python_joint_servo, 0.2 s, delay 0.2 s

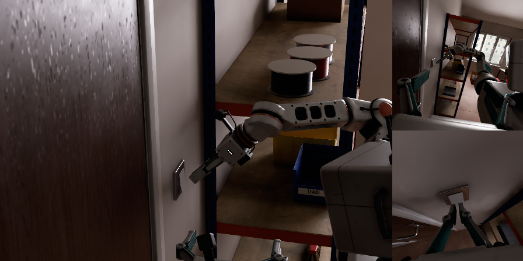R joints 2 120 27 120 -104 75 28, 542 -417 1264, 71 -5 -70, -7 -100 0, 9. L joints 73 42 -16 130 -83 68 -11, 334 80 1400, 4 -100 -7, -100 -4 0, 144. Torso joints 282. Camera 128 1062 2044, 25 -89 -39, -96 -26 -2
right.servo_j([0.044, 2.103, 0.473, 2.086, -1.810, 1.301, 0.497])
right.gripper.move(0.009)
left.servo_j([1.276, 0.735, -0.273, 2.275, -1.445, 1.195, -0.199])
left.gripper.move(0.144)
torso.move(0.282)

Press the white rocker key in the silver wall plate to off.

right.servo_j([0.365, 2.024, 0.385, 2.218, -1.784, 1.521, 0.408])
right.gripper.move(0.078)
left.servo_j([1.276, 0.735, -0.274, 2.274, -1.446, 1.195, -0.199])
